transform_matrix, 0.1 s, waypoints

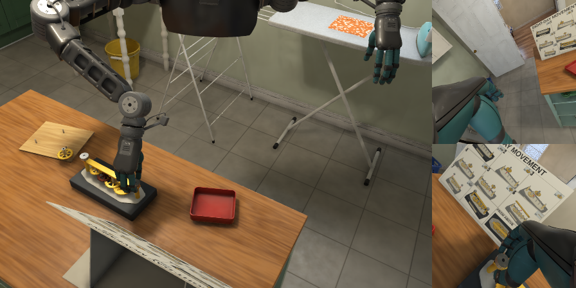R 599 -182 102, -1 1 -100, 98 -18 -1, 31, tips 15 24 124, 24 70 126, 6 70 125, -10 40 66. L 381 467 377, 0 0 -100, -100 0 0, 96, tips 15 12 123, 21 -106 124, 4 -106 125, -13 -107 122. Base. Camera 1291 45 906, -73 0 -68, -3 100 3
right matrix: 0.185 0.983 -0.009 0.599 0.983 -0.185 0.007 -0.182 0.006 -0.010 -1.000 0.102; gripper: 0.031; thumb: 0.015 0.024 0.124; index: 0.024 0.070 0.126; middle: 0.006 0.070 0.125; ring: -0.010 0.040 0.066
left matrix: 0.000 -1.000 0.000 0.381 -1.000 0.000 0.001 0.467 -0.001 0.000 -1.000 0.377; gripper: 0.096; thumb: 0.015 0.012 0.123; index: 0.021 -0.106 0.124; middle: 0.004 -0.106 0.125; ring: -0.013 -0.107 0.122
base: 0.000 0.000 0.000

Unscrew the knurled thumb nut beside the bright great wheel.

right matrix: 0.644 0.765 -0.005 0.600 0.765 -0.644 0.007 -0.182 0.002 -0.008 -1.000 0.102
base: 0.000 -0.001 0.000
